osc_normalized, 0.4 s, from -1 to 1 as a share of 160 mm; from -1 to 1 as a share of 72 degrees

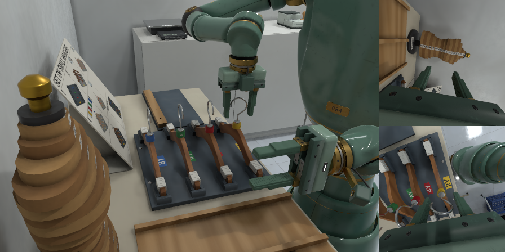R 332 -171 132, 0 0 -100, -90 43 0, 56. L 540 78 189, 93 -36 0, 0 1 100, 52. Base. Camera 869 322 487, -53 -70 -49, -80 60 0

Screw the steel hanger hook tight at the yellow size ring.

[0.004, -0.002, 0.001, -0.004, -0.005, 0.509, 1.00, 0.000, 0.000, 0.000, 0.000, 0.000, 0.000, 0.05, 0.000, 0.000, 0.000]
